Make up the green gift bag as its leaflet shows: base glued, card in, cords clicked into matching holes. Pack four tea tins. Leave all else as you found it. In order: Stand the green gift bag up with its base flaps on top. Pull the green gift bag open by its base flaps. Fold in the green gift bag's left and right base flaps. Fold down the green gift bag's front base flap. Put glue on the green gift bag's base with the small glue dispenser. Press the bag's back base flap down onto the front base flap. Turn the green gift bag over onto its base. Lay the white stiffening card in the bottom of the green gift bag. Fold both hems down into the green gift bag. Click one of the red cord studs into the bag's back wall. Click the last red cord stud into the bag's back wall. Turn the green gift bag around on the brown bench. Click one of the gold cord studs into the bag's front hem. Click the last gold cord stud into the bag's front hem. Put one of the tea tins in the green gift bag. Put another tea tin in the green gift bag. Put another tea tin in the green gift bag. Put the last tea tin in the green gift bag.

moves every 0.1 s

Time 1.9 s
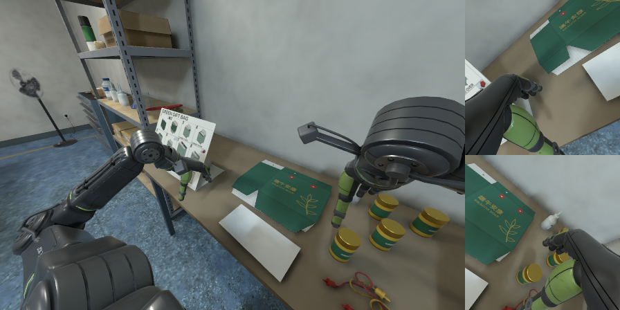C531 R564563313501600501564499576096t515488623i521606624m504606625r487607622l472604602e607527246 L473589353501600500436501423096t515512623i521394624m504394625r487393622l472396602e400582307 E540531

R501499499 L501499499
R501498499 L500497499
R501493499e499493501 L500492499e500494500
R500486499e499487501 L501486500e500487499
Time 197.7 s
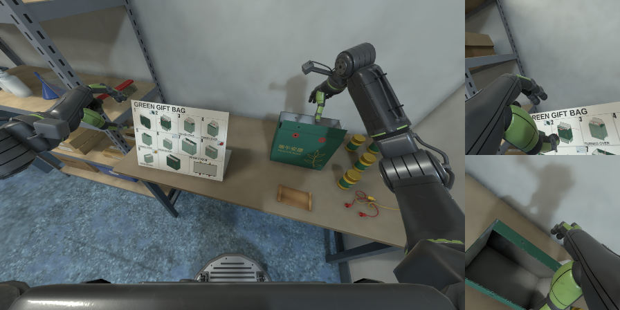C550 R582587382497599488525513596096t515464607i521629607m504630608r487631605l470624585e603572302 L430558341533570564517562423058t515490624i524417626m506417625r490459566l478461559e370543233 E500550

R501503498496500501500
R501503498496500501500
R500503499496500501500
R501503499496500501500
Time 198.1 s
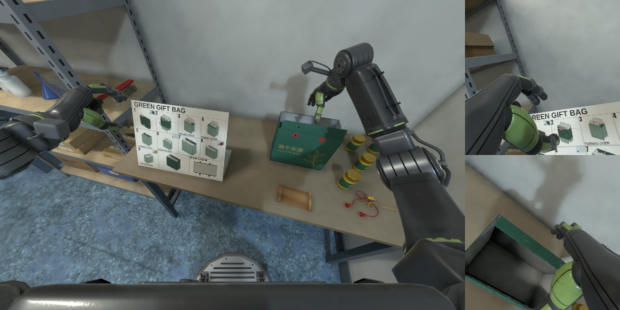C550 R582589382495598481525519595096t516464606i521629607m504630608r487631605l470624585e601571303 L430558341533570564517562423058t515490624i524417626m506417625r490459566l478461559e370543233 E500550

R501504498497500501500
R500507499498500501500e501498500
R500510499e502502498
R501510499
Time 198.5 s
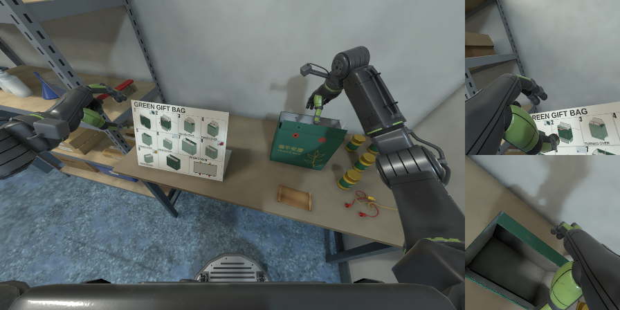C550 R582592382494597478525523594096t516464606i521629607m504630608r487631605l470624585e601571303 L430558341533570564517562423058t515490624i524417626m506417625r490459566l478461559e370543232 E500550

R501512498
R501511499
R501510501
R501510501
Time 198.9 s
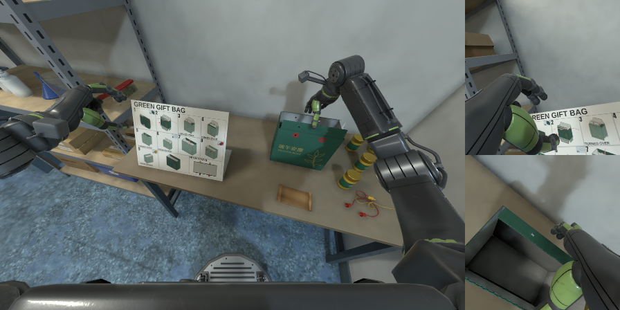C550 R582597382494597478525523594096t516464606i521629607m504630608r487631605l470624585e601573302 L430558341533570564517562423058t515490624i524417626m506417625r490459566l478461559e370543232 E500550

R501509501
R501506500
Rt499501501
hold
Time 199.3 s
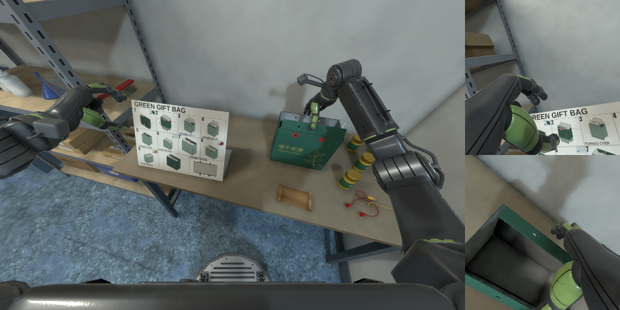C550 R582599383494597478525523594096t516463606i521629607m504630608r487631605l470624585e601574302 L430558341533570564517562423058t515490624i524417626m506417625r490459566l478461559e370543233 E500550

hold
hold
R502504502
R503506504
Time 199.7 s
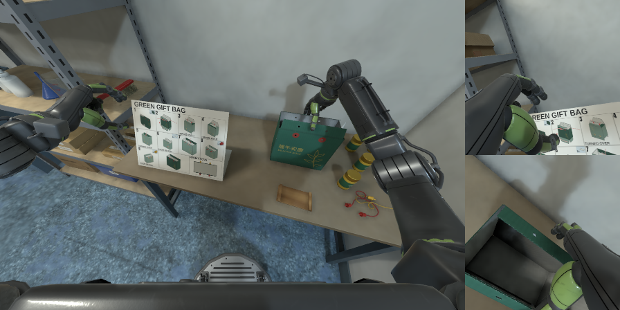C550 R582600383494597477525523594096t515464606i521629607m504630608r487631605l470624585e601574303 L430558341533570564517562423058t515490624i524417626m506417625r490459566l478461559e370543233 E500550

R503507505501500499500
R503507505
R503506505
R503505505
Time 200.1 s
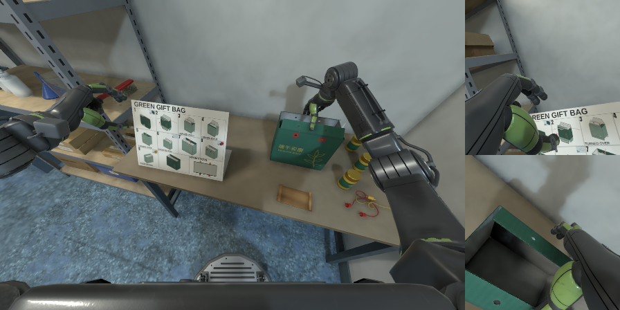C550 R583602386495597478525523594096t515464606i521629607m504630608r487631605l470624585e599574304 L430558341533570564517562423058t515490624i524417626m506417625r490459566l478461559e370543233 E500550

R502503503502500500500
R501501500
hold
hold
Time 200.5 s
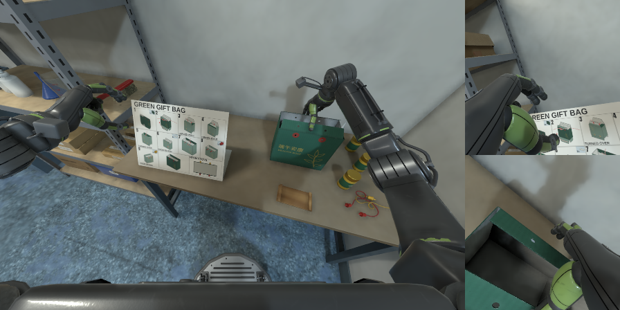C550 R583603387495598479525522594096t515464606i521629607m504630608r487631605l470624585e599574304 L430558341533570564517562423058t515490624i524417626m506417625r490459566l478461559e370543233 E500550

Ri502496505m500496506r498496505l494498503
Ri501496505r499496505l498491510
Ri501491506m499490505r499487507l500493507
Ri501487507m499487505r499487507l501493507
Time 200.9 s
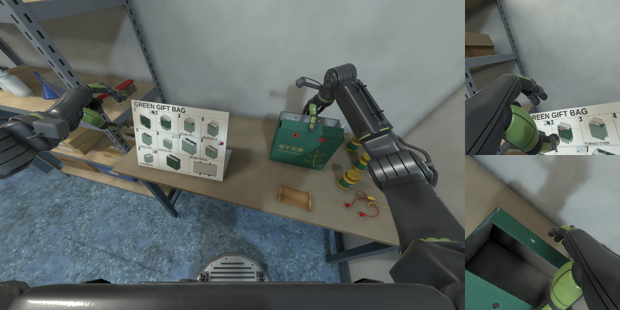C550 R583603387495598479525522594096t515464606i523623613m504623614r486622611l468616594e599574304 L430558341533570564517562423058t515490624i524417626m506417625r490459566l478461559e370543233 E500550

Ri500487506m499487504r499487506l498490508
Ri500488505m500490504r500487505l498489508
Ri499488504m500490504r500486504l500489507
Ri500489504m500491504r501486503l502489506
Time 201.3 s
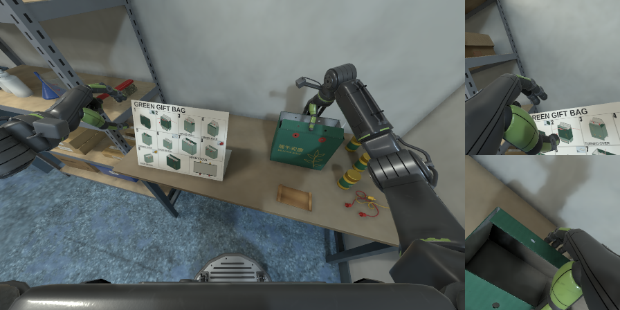C550 R583603387495598479525522594096t515464606i522607619m503609620r486605618l467603603e599574304 L430558341533570564517562423058t515490624i524417626m506417625r490459566l478461559e370543233 E500550

Ri500491503m500491503r501486502l503489505
Ri500491503m500490503r501488502l503489504
Ri499491502m500490502r501489502l503489504
Ri499491502m500490502r500490502l503490503
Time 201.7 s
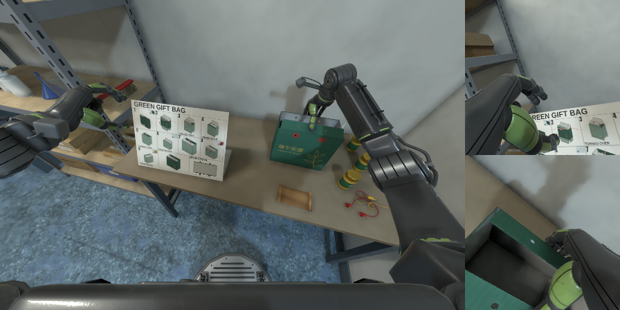C550 R583603387495598479525522594096t515463605i522596623m503597623r487593620l470590608e599574303 L430558341533570564517562423058t515490624i524417626m506417625r490459566l478461559e370543233 E500550

Rt500501501i499491502m501490502r500489501l502490502
Ri499492502m501490502r500488500l502491501
Ri500492502m500490501r501487500l502493501
Ri500491501m500490500r502488500l502494500
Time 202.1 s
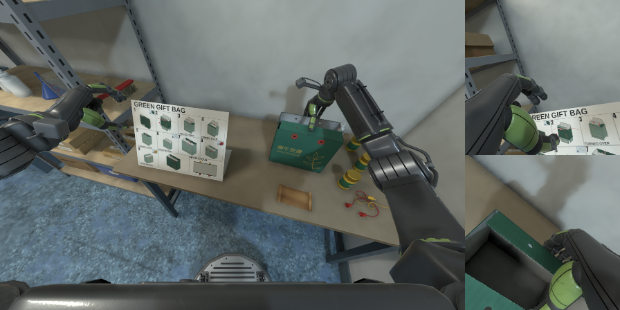C550 R583603387495598479525522594096t516463606i521586625m504585625r487582621l473580610e599574303 L430558341533570564517562423058t515490624i524417626m506417625r490459566l478461559e370543232 E500550

Ri500490501m500489500l501497499
hold
hold
R501500501i500497500m500499500l499503500
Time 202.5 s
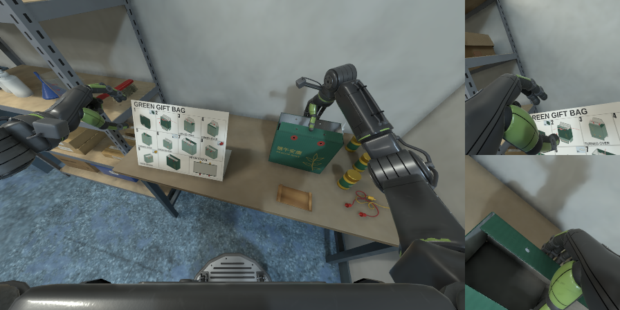C550 R583603387495598479525522594096t515463605i521579626m504578626r488575621l473577609e599574303 L430558341533570564517562423058t515490624i524417626m506417625r490459566l478461559e370543232 E500550

R501501504i499496499r500499500
R502502506499500500500m500500499
R502502506
R501502505i500497499
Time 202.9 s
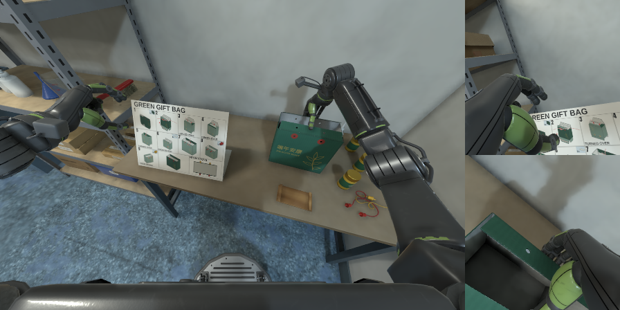C550 R584604389494597478525523594096t514463605i520577625m504578625r488575621l472580609e597573305 L430558341533570564517562423058t515490624i524417626m506417625r490459566l478461559e370543233 E500550

R502503504
R502504504i501499500m500500501
R501505504i501502501
R501504502501500500500
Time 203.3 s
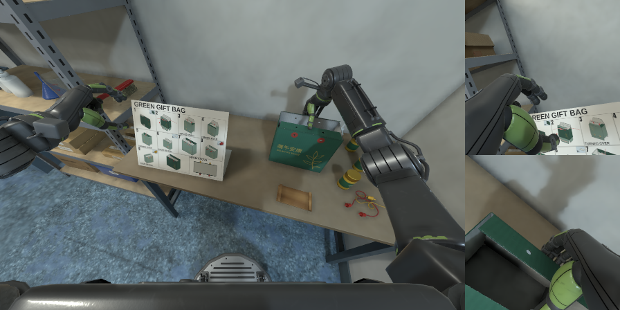C550 R584606391494597477525523594096t514463605i521576625m504578626r488575621l472580609e595572307 L430558341533570564517562423058t515490624i524417626m506417625r490459566l478461559e370543233 E500550

hold
hold
hold
hold
R501499499500500500500
